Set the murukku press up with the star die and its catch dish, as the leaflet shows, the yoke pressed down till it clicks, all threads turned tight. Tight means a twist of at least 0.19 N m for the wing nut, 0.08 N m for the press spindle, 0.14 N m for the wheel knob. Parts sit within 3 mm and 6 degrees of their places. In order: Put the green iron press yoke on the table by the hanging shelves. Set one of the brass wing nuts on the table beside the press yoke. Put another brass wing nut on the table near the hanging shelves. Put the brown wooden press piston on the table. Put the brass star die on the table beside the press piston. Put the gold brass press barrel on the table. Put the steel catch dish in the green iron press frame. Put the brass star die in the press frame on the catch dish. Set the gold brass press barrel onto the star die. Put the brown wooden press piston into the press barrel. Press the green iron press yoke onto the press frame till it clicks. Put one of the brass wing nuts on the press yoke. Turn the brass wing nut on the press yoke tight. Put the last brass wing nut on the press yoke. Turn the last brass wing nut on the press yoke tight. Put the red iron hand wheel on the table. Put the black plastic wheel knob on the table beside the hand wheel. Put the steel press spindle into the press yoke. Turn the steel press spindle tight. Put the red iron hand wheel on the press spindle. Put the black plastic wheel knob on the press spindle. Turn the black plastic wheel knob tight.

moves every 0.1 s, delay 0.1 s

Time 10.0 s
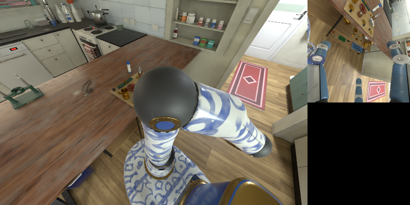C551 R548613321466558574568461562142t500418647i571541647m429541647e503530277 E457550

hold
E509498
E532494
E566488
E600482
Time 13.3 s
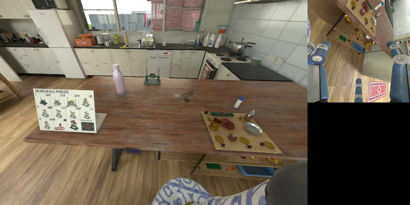C540 R602618236544558569589461477142t500418647i571541647m429541647e540533249 E514540

R500522500e500522500
R500521500e499522501
R500521500e499522501
R500522500e500522500
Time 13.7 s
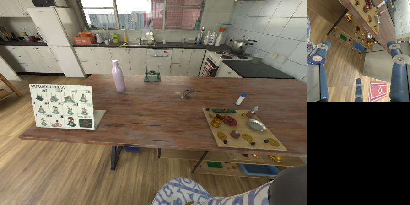C540 R602618236544558569589461477142t500418647i571541647m429541647e540532249 E514540

R500520500e500521501
R500519500e499521502
R500514500e497521504
Re497513503
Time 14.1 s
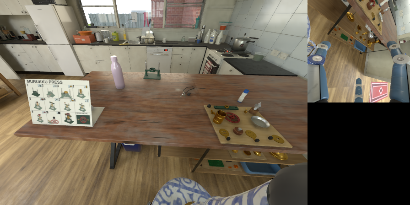C540 R602618236544558569589461477142t500418647i571541647m429541647e540532249 E514540

hold
hold
hold
hold
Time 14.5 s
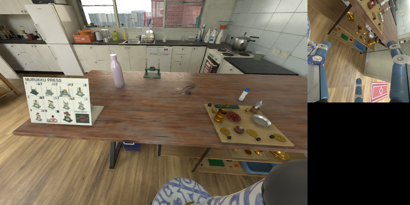C540 R602616236544558569589461477142t500418647i571541647m429541647e540533250 E514540

hold
B505499503
B513498507
R501501502 B524497513
B533496518
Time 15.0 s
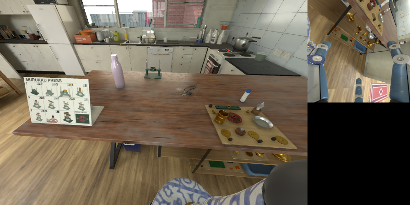C540 R602617236544558569589461477142t500418647i571541647m429541647e539533249 E514540

B540495522
B546494525
B549493527
B551493528
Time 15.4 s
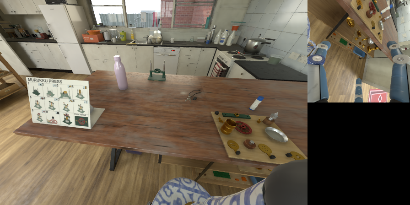C540 R602617236544558569589461477142t500418647i571541647m429541647e539533248 E514540

B549494527
B544495524
B538495521
B529496516
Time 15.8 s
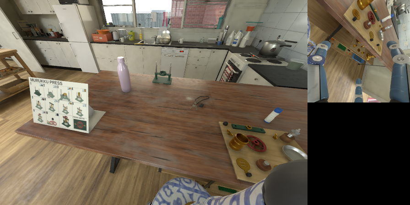C540 R602617236544558568589461477142t500418647i571541647m429541647e540533250 E514540

B520497511
hold
hold
hold
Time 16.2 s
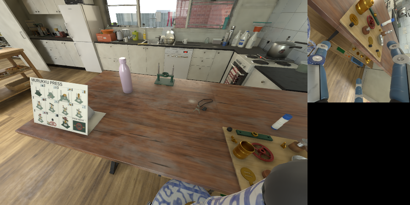C540 R602617236544558568589461477142t500418647i571541647m429541647e539533250 E514540

hold
hold
hold
hold
